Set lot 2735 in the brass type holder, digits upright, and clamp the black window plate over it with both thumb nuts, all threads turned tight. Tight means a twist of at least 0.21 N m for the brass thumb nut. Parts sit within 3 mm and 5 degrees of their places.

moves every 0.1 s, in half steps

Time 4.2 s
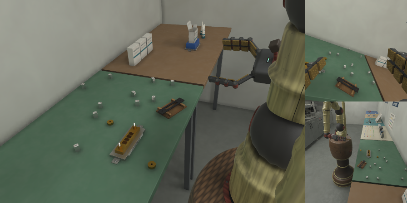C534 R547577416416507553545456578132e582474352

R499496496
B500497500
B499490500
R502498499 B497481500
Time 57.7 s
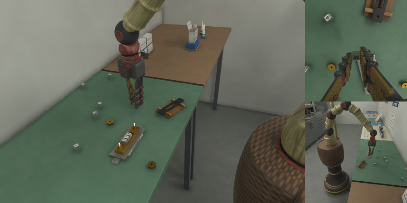C534 R476626435500600501583501445018e543488390

R480500383498478501500
R483512405498482501500
R487526431498486501500
R494530460498490501500
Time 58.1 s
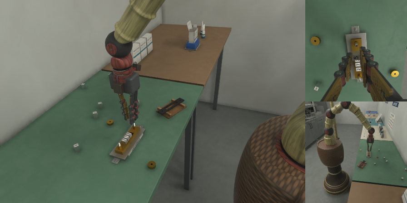C534 R472629415500600501590500456018e541487381

R498524482
R502512493
R504502499498500501500
hold
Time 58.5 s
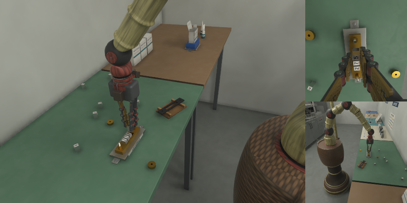C534 R471633412500600500591500458018e539489381

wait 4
R503496501
hold
hold
hold
R504506501501500504500
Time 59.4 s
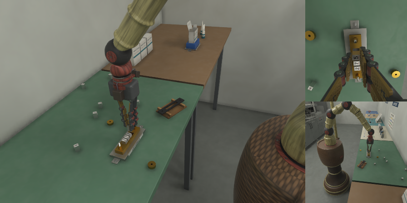C534 R471633413500600500591500458018e539489381

R506514500504500505500
R506516500
R502510499
R502508499
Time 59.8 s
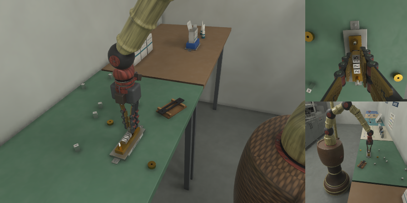C534 R472636413498600501591503458018e538490381

R502510499
R504508501
R504506501
R504508501
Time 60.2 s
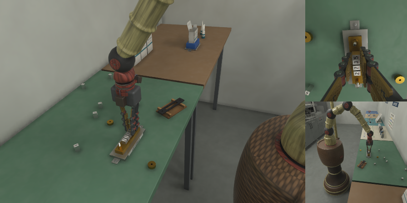C534 R472638413497600501591503458018e538491382

R504510501
R503508501499500498500
R503506501
R504502499499500498500
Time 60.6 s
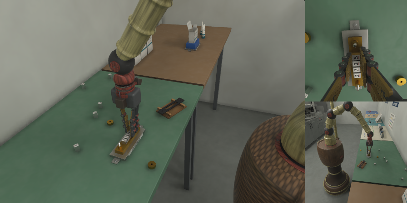C534 R471640413498600501591502458018e536492383

R504498499
hold
hold
R504498501500500500510
hold
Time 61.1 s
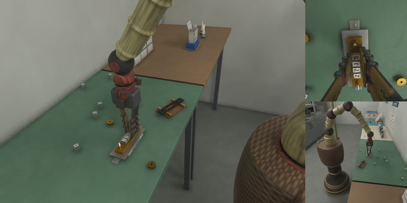C534 R471641413499600501591502458018e536492383

hold
hold
hold
hold
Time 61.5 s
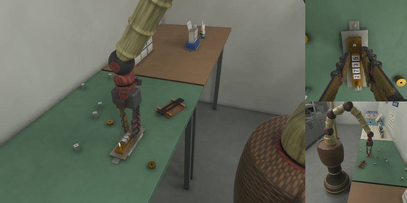C534 R472641413499600501591501458028e536493383

R503484501501500504522
R506462505505500509500
R524438524510506520500
R550426553517514534500
